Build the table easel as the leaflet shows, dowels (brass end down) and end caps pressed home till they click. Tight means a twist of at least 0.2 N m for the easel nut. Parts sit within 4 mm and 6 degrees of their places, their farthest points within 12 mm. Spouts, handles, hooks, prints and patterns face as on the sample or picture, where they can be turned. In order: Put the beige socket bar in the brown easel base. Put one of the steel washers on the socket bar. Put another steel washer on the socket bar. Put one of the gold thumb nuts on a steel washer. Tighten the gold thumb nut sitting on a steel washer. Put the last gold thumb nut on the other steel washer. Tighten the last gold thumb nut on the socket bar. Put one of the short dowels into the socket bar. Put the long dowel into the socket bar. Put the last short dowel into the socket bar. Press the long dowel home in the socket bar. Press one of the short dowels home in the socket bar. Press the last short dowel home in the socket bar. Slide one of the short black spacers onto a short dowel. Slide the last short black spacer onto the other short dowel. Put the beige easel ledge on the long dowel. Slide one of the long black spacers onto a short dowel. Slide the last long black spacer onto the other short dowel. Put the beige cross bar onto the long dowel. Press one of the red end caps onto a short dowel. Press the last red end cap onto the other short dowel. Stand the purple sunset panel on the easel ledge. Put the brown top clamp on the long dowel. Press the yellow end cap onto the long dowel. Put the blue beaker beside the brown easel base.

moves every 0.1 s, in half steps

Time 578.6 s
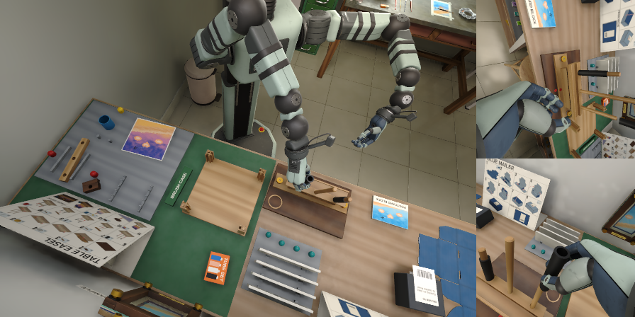C566 R564668306554584501465524409013t513525604i520549605m505553605r491537547e511585380 L620680348411505455480407530019t512477605i518445605m503445605r490444602e656637448

R504504501
R503506503
R500508503
R497508503
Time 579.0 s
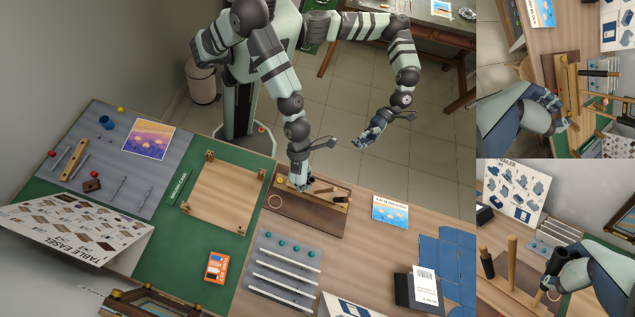C566 R565670306553585502465524410013t513525604i520549605m505553605r491537547e512586379 L620680348411505455480407530019t512477605i518445605m503445605r490444602e656637448

R496508504
R497508506
R499508504
R499506504
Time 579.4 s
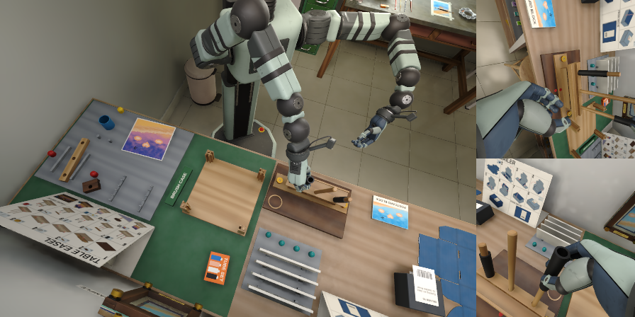C566 R565671307553585502465524410013t513525604i520549605m505553605r491537547e513586379 L620680348411505455480407530019t512477605i518445605m503445605r490444602e656637448

R497504503
hold
hold
R497500503
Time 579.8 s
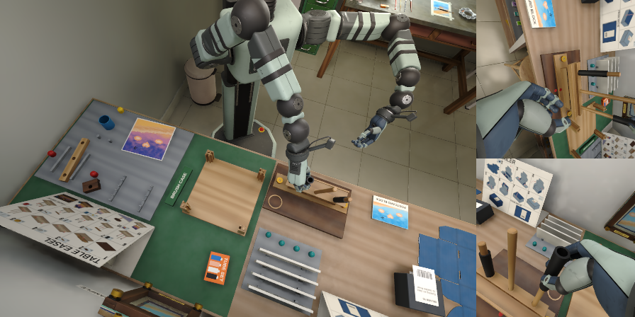C566 R565672307553585502465524410013t513525604i520549605m505553605r491537547e513586379 L620680348411505455480407530019t512477605i518445605m503445605r490444602e656637448

R499508504
R500518506e501510484
R500532508e497516476
R502546513
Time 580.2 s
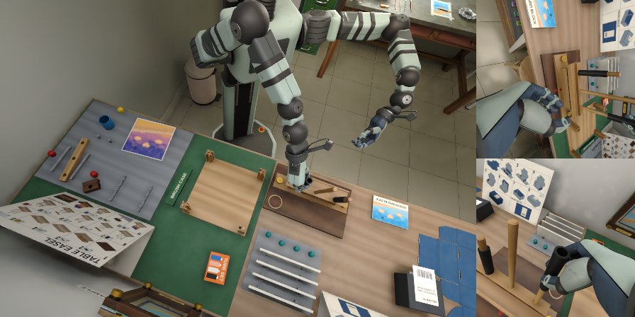C566 R566678308553585502465524410013t513525604i520549605m505553605r491537547e513588377 L620680349411505455480407530019t512477605i518445605m503445605r490444602e656637448

R502558515
R505560518501500499500
R505560518e508534470
R502560518e505536467
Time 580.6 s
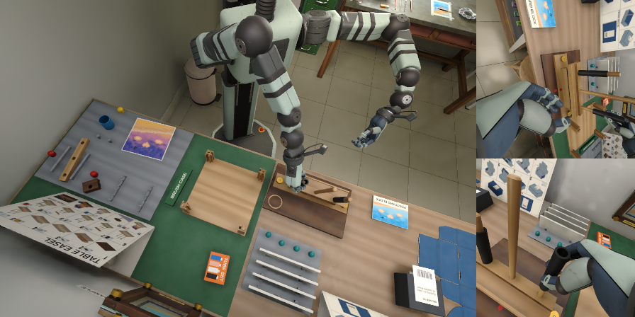C566 R567691312554584503465525410013t513525604i520549605m505553605r491537547e515594372 L620680349411505455480407530019t512477605i518445605m503445605r490444602e656638448

R502554515500502500500e511534472
R502548513e510532477
R502536513500500500500e504528477
R499526510e499522480
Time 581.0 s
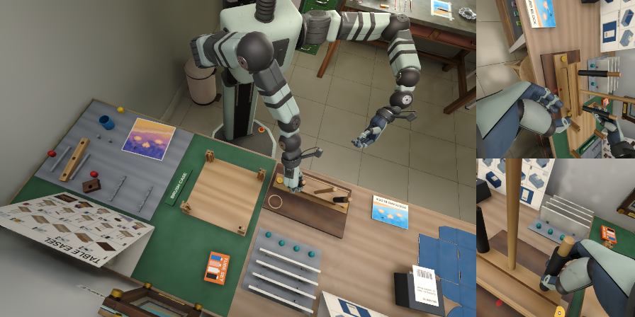C566 R568700314554584502464525410013t513525604i520549605m505553605r491537547e517600367 L620680348411505455480407530019t512477605i518445605m503445605r490444602e656638448

R497514506
R497508503
hold
hold
hold
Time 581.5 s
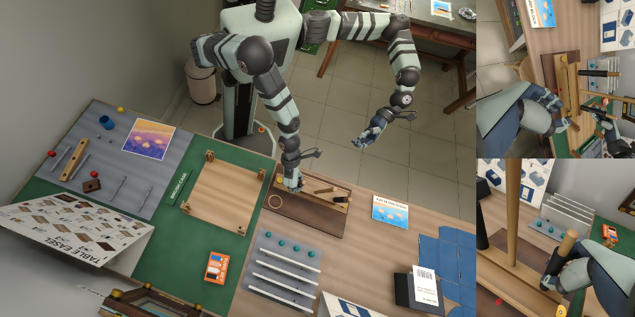C566 R568702315554584503465525410013t513525604i520549605m505553605r491537547e517601366 L620680349411505455480407530019t512477605i518445605m503445605r490444602e656637448

hold
Rt501512496i499497499m500492497
Rt500504499i500499500m500497499
Rt500499500i500501500m500501500
hold
Rt500499500i500501500m500501500
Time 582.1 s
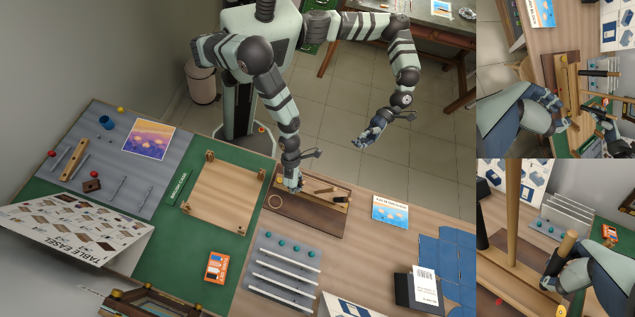C566 R568702315554584503465525410017t513523605i521550605m505555606r491537547e517601366 L620680349411505455480407530019t512477605i518445605m503445605r490444602e656637448

Ri500501500
Rt500497500i500503500m500503500
Rt500493500i500509500m500507499r500499502
Rt500492500i500511500m500508499r500498505
